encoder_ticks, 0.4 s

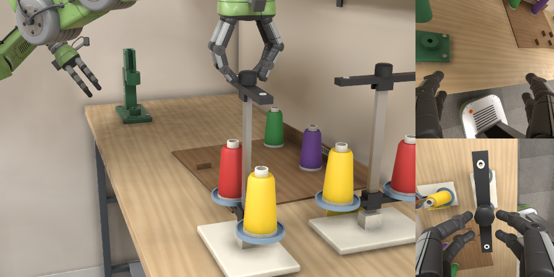R joints 58 36 66 16 74 -163 -148, 372 -657 336, 0 0 -100, -96 28 0, 36, tips 18 -26 146, 18 26 147, -18 25 146, -18 -25 146. L joints 39 -34 21 130 94 -136 106, 346 199 147, 45 -47 -76, -32 -88 35, 126, tips 18 74 147, 18 -74 147, -18 -74 147, -18 74 147. Torso joints 757. Base. Camera -117 -1440 516, 45 84 -31, 88 -47 -1
2704,2462,2794,2228,2887,191,367,36,18,-26,146,18,26,147,-18,25,146,-18,-25,146,2490,1666,2282,3524,3119,500,3249,126,18,74,147,18,-74,147,-18,-74,147,-18,74,147,757,0,0,2048

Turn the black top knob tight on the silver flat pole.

2705,2459,2797,2231,2898,179,320,30,18,-21,146,18,20,146,-18,21,146,-18,-21,146,2490,1666,2283,3524,3120,499,3250,126,18,74,147,18,-74,147,-18,-74,147,-18,74,147,757,0,0,2048
